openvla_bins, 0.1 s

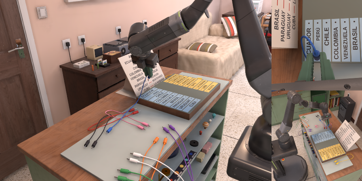R 60 -78 1062, 22 64 74, 84 26 -48, 12. Base. Camera 562, -4 -90 -43

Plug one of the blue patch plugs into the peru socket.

140 123 146 140 139 117 0 128 128 128
